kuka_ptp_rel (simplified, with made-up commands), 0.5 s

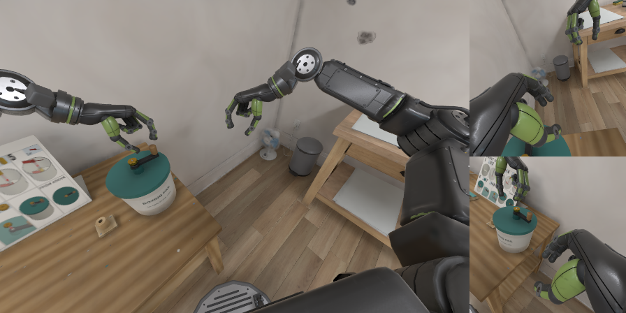R joints 92 54 -76 97 115 -62 1, 486 -135 334, -20 34 -92, 69 71 12, 41, tips 15 19 124, 23 74 125, 6 75 126, -10 40 66, -21 39 60. L joints 106 54 -96 96 127 -53 -6, 488 130 333, -20 -35 -92, -67 73 -13, 39, tips 15 -20 124, 24 -74 125, 6 -74 125, -10 -40 66, -21 -39 59. Torso joints 471. Base. Camera 102 -20 621, 68 -18 -72, -25 -97 0

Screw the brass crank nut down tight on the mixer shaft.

END
